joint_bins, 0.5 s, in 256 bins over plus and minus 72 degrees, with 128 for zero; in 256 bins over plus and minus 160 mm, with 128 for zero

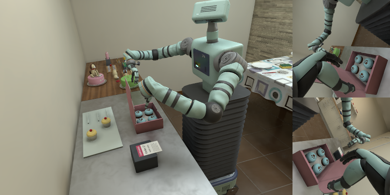R joints 52 59 -33 96 135 -81 -45, 492 -166 232, 23 27 -94, -19 95 23, 62, tips 13 2 104, 17 77 105, 4 77 105. L joints 51 45 -22 91 136 -105 -39, 488 146 231, 18 -28 -94, 36 91 -20, 61, tips 13 -3 105, 18 -77 105, 3 -76 105. Torso joints 289. Base. Camera 672 977 713, -19 -86 -47, -96 26 -9

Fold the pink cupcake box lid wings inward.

151 106 120 89 151 91 104 194 128 128 128 128 128 128 128 128 128 148 115 122 93 142 109 106 195 128 128 128 128 128 128 128 128 128 128 128 128 128
